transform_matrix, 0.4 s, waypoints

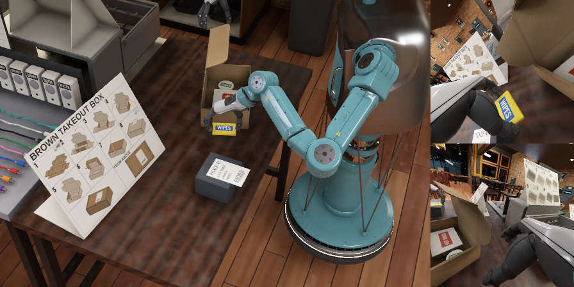R 570 -243 962, -15 51 -85, 89 44 11, 84, tips 15 -3 124, 22 96 126, 4 96 126. L 507 258 909, 1 0 -100, -100 -4 -1, 70, tips 16 -6 125, 20 -91 126, 4 -91 125. Base. Camera 467 1506 2078, 4 -71 -71, -100 -7 2
right matrix: -0.425 0.893 -0.145 0.570 0.744 0.437 0.506 -0.243 0.515 0.107 -0.850 0.962; gripper: 0.084; thumb: 0.015 -0.003 0.124; index: 0.022 0.096 0.126; middle: 0.004 0.096 0.126
left matrix: 0.038 -0.999 0.010 0.507 -0.999 -0.038 0.003 0.258 -0.002 -0.010 -1.000 0.909; gripper: 0.070; thumb: 0.016 -0.006 0.125; index: 0.020 -0.091 0.126; middle: 0.004 -0.091 0.125
base: 0.000 0.000 0.000

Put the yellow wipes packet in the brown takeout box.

right matrix: -0.587 0.784 -0.203 0.632 0.575 0.580 0.578 -0.191 0.570 0.223 -0.791 0.976; gripper: 0.086; thumb: 0.015 -0.004 0.124; index: 0.022 0.097 0.126; middle: 0.004 0.097 0.126
left matrix: 0.016 -1.000 -0.001 0.488 -1.000 -0.016 0.004 0.151 -0.004 0.001 -1.000 0.908; gripper: 0.055; thumb: 0.016 -0.019 0.124; index: 0.020 -0.083 0.126; middle: 0.004 -0.086 0.125
